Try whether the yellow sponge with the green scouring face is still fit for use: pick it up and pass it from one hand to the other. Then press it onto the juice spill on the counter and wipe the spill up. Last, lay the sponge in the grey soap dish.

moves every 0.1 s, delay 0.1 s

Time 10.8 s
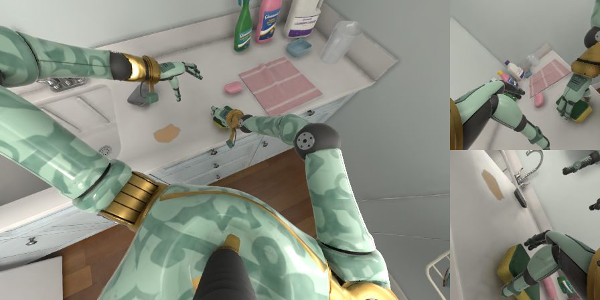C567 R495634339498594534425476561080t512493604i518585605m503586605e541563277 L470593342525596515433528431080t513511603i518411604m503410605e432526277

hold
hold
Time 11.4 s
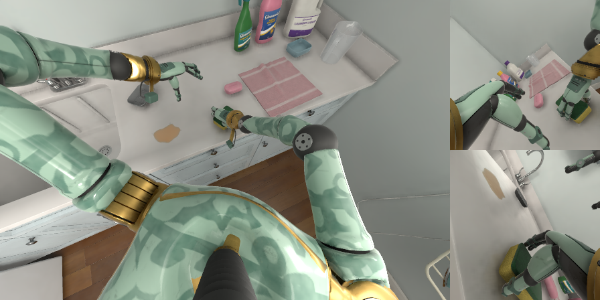C567 R495635339498594535425476561073t513496605i518581605m503584605e541564278 L470593342525596515433528432080t513509603i518411604m503411605e432526278

Rt500510500i500495500m500488501 L504500497500502500500t500496501i500503501m500502500
Rt500505500i500496500m500497500 L504499497500503500500t500502500i500500501
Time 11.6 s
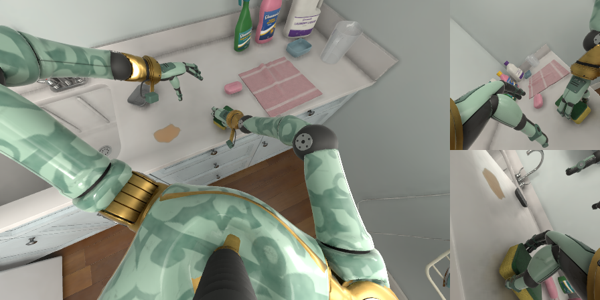C567 R495635339498594535425476561059t513503604i518574605m503576605e541564278 L470593342525596514432528432080t513506604i518413605m503412605e432526278

Rt500508500i500494500m500497500 L505500496500503500500
L506500496500503500500
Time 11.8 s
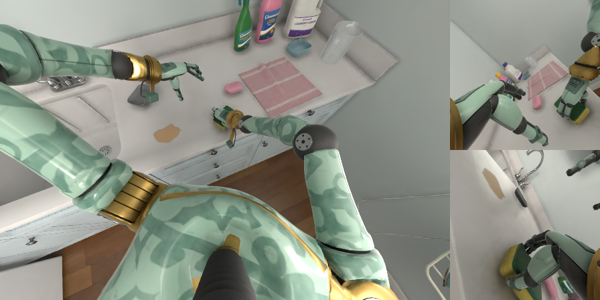C567 R495635339498594535425476561056t513505604i518573605m503574605e541564278 L471593342526596514430528434080t513506605i518413605m503412605e432526278

Ri500495500m500497500 L507500496500504500500
R501497498t501506500i500495500m500497500 L507500496499505500500
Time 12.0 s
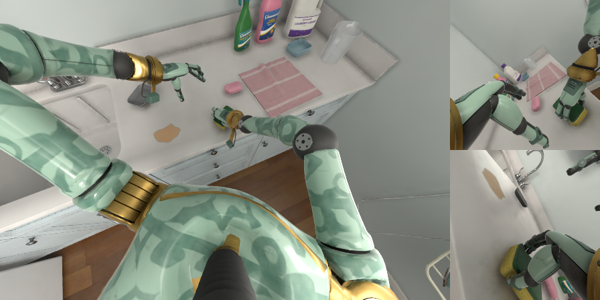C567 R495635339498594535425476561053t512507604i518571605m503574605e541564278 L472593341526596513429528436080t513508604i518414605m503413605e432526279

R501487498t501506500m500497500 L508500496499505500500
R501477497501499500500t501506500m500497500 L509500495500505500500
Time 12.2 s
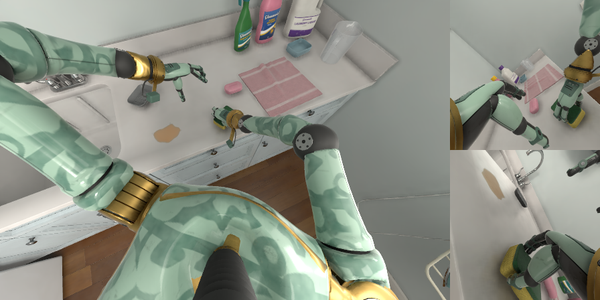C567 R495632339498594535425476561051t513508604i518570605m503572605e541562277 L474593340526596511426527439080t513508604i518415605m503413605e434526280

R501470495501494499500t500506500i500496500m500497500 L509500495500505500500
R502469493502489498500t500506500i500496500 L509500495499505500500
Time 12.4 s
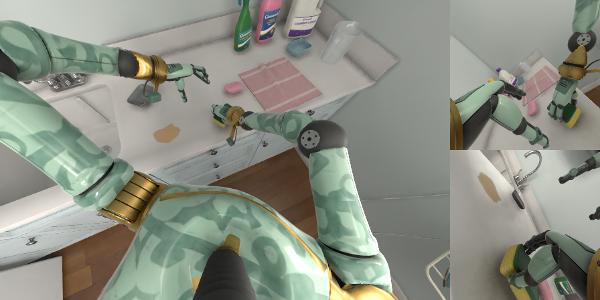C567 R495628339498594535424476560050t513508605i518569605m503572605e542560277 L476593340527596510424527441080t513508604i518415605m503413605e434526280

R503478492502485497500t500506500i500496500m500497500 L509500495499505500500
R503489491502483497500i500496500 L509500495500506500500
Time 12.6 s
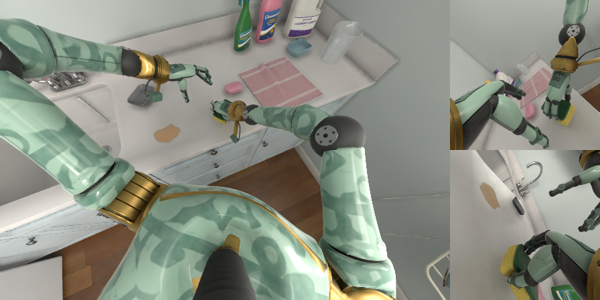C567 R496621338496593537416477549048t513509605i518568605m504571606e547555276 L478593339527596508421527445080t513508604i518415605m503413605e436526282

R503494491503483497500t500506500 L509501496500506499500
R503494491503482497500i500496500 L509501496499506499500
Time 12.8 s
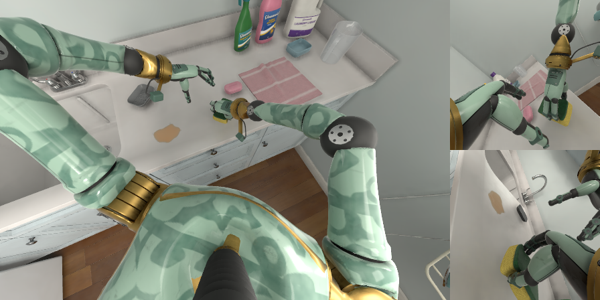C567 R496620336494593537411478540047t513509605i518568605m504571606e549555276 L479593339527596507419527448080t513508604i518415605m503413605e436526282

R503494491503482496500m500497499 L509500495499505500500
R503494490503482496500e508509501 L509500495500505500500
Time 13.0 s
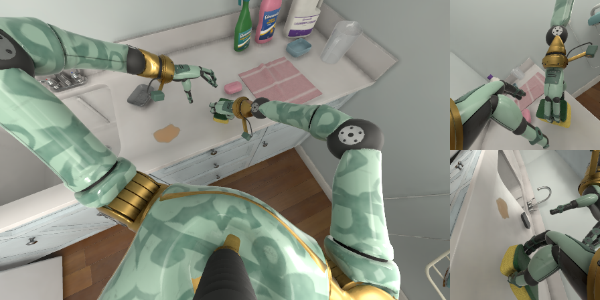C567 R496618335491592539406480527047t513510605i518568606m504571606e553557276 L481593338528596505417527451080t513508604i518415605m503413605e436527283

R503494490503482497500t500504500i500497500 L509500495500505500500
R502494490502482497500t500503500i500498500 L508500495499505500500
